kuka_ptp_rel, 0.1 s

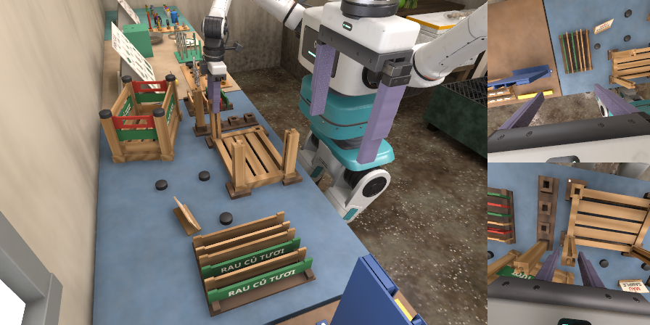R joints 125 32 -122 108 -69 69 63, 446 -144 163, 8 0 -100, -3 100 0, 47. L joints -3 136 14 80 135 -104 3, 371 450 416, 0 0 -100, 0 -100 0, 128. Torso joints 341. Base. Camera 632 771 667, -24 -73 -64, -95 31 -1

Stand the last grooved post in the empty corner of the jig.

R: PTP_REL {A1 1.61, A2 0.48, A3 1.43, A4 -1.09, A5 1.94, A6 2.64, A7 -1.33}
